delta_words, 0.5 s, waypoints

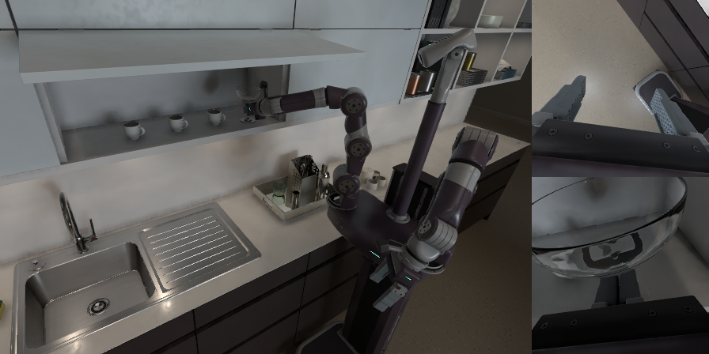R -58 419 1266, -52 35 78, 83 0 55, 7. L 337 661 539, -41 91 -1, 24 11 97, 94. Camera 1042, 3 51 86, 100 -5 0

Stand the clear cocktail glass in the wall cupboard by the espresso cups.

R left 38 down 10 away 57 tipaway 0 close 7 L right 0 tipaway 0
